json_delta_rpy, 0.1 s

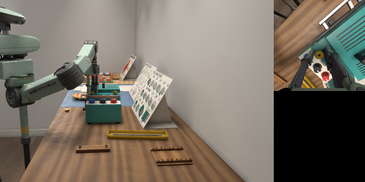R 474 273 174, 0 1 -100, 21 98 1, 34. Base. Camera 1199 -1028 473, -32 93 -20, 94 33 2

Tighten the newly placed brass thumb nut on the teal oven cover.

{"arm": {"rotation": {"roll": 0.1, "pitch": -0.4, "yaw": 13.1}}}
